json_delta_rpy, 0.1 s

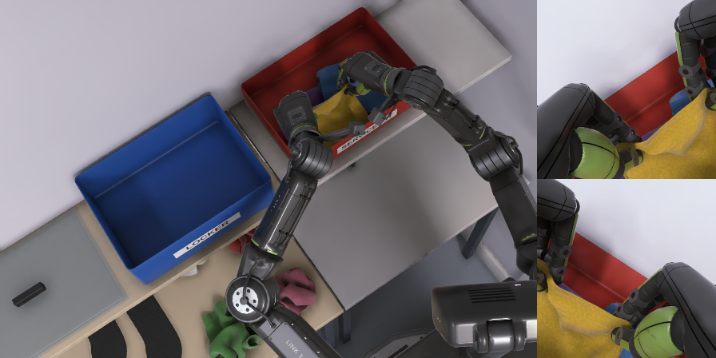R 626 -138 473, 32 23 -92, 93 13 36, 0, tips 15 37 125, 23 51 126, 4 54 125, -13 47 122, -27 49 109. L 630 -36 471, 30 -25 -92, -92 17 -35, 0, tips 16 -36 125, 22 -51 126, 3 -50 126, -13 -47 122, -27 -49 109. Base. Camera -19 321 1932, 36 -13 -92, -55 -83 -10

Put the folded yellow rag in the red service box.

{"right": {"position": {"x": 1.6, "y": 0.4, "z": -2.2}, "rotation": {"roll": 0.1, "pitch": 0.4, "yaw": 0.1}}, "left": {"position": {"x": 2.0, "y": 0.6, "z": -1.9}, "rotation": {"roll": 0.2, "pitch": 0.4, "yaw": 0.0}}}
